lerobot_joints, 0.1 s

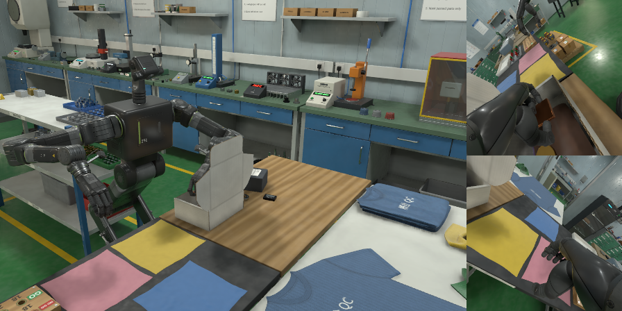R joints 112 106 -101 123 78 -58 17, 374 -458 976, 9 0 -100, 100 5 9, 58, tips 15 10 124, 21 83 126, 4 83 125, -13 84 121, -27 86 109. L joints 69 19 -65 92 82 -69 -23, 456 -58 908, 0 -5 -100, -6 100 -5, 25, tips 16 -20 107, 16 -74 108, 7 -45 63, -11 -43 56, -22 -42 51. Torso joints 267. Base. Camera 1515 -1077 1659, -61 71 -36, 76 65 1
{"right_j1.pos": 111.7, "right_j2.pos": 106.1, "right_j3.pos": -100.8, "right_j4.pos": 122.5, "right_j5.pos": 77.9, "right_j6.pos": -57.7, "right_j7.pos": 16.7, "right_grip.pos": 61, "right_thumb_x.pos": 14.6, "right_thumb_y.pos": 9.8, "right_thumb_z.pos": 124.2, "right_index_x.pos": 21.4, "right_index_y.pos": 83.1, "right_index_z.pos": 125.6, "right_middle_x.pos": 4.3, "right_middle_y.pos": 83.4, "right_middle_z.pos": 125.0, "right_ring_x.pos": -12.9, "right_ring_y.pos": 83.6, "right_ring_z.pos": 121.4, "right_little_x.pos": -27.4, "right_little_y.pos": 85.7, "right_little_z.pos": 109.4, "left_j1.pos": 69.3, "left_j2.pos": 19.4, "left_j3.pos": -65.1, "left_j4.pos": 91.9, "left_j5.pos": 81.9, "left_j6.pos": -68.7, "left_j7.pos": -22.9, "left_grip.pos": 26, "left_thumb_x.pos": 15.8, "left_thumb_y.pos": -19.9, "left_thumb_z.pos": 106.6, "left_index_x.pos": 16.4, "left_index_y.pos": -73.9, "left_index_z.pos": 107.5, "left_middle_x.pos": 6.6, "left_middle_y.pos": -45.0, "left_middle_z.pos": 62.9, "left_ring_x.pos": -10.5, "left_ring_y.pos": -42.7, "left_ring_z.pos": 55.6, "left_little_x.pos": -21.8, "left_little_y.pos": -41.7, "left_little_z.pos": 50.8, "t1.pos": 267.0, "forward.pos": 0.0, "left.pos": 0.0, "turn_left.pos": 0.0}

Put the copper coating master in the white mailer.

{"right_j1.pos": 111.7, "right_j2.pos": 106.0, "right_j3.pos": -100.8, "right_j4.pos": 122.5, "right_j5.pos": 77.9, "right_j6.pos": -57.7, "right_j7.pos": 16.7, "right_grip.pos": 61, "right_thumb_x.pos": 14.7, "right_thumb_y.pos": 9.3, "right_thumb_z.pos": 124.2, "right_index_x.pos": 21.5, "right_index_y.pos": 82.9, "right_index_z.pos": 125.6, "right_middle_x.pos": 3.5, "right_middle_y.pos": 84.0, "right_middle_z.pos": 125.5, "right_ring_x.pos": -12.8, "right_ring_y.pos": 83.2, "right_ring_z.pos": 121.4, "right_little_x.pos": -27.9, "right_little_y.pos": 85.7, "right_little_z.pos": 109.4, "left_j1.pos": 66.6, "left_j2.pos": 18.0, "left_j3.pos": -66.7, "left_j4.pos": 89.9, "left_j5.pos": 79.4, "left_j6.pos": -65.9, "left_j7.pos": -24.4, "left_grip.pos": 10, "left_thumb_x.pos": 15.7, "left_thumb_y.pos": -28.4, "left_thumb_z.pos": 103.6, "left_index_x.pos": 17.5, "left_index_y.pos": -63.7, "left_index_z.pos": 104.2, "left_middle_x.pos": 6.6, "left_middle_y.pos": -45.0, "left_middle_z.pos": 62.8, "left_ring_x.pos": -10.8, "left_ring_y.pos": -43.0, "left_ring_z.pos": 55.3, "left_little_x.pos": -21.3, "left_little_y.pos": -41.7, "left_little_z.pos": 50.8, "t1.pos": 267.0, "forward.pos": 0.0, "left.pos": -0.2, "turn_left.pos": 0.0}
